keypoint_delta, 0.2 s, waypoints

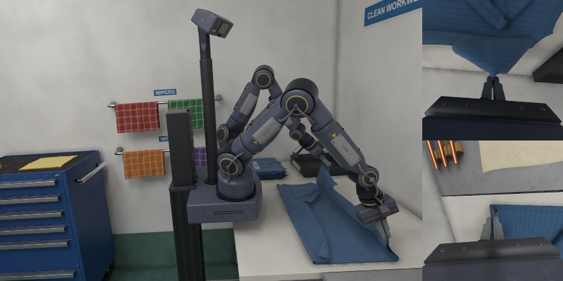R 523 528 811, 37 93 0, -93 37 2, 3. L 541 450 1317, 65 76 -1, 2 0 100, 4. Base. Camera 1420, -1 22 98, 100 7 0

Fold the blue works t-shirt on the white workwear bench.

R481506501507497499516495498 L473508501503498495503498504 B500500500
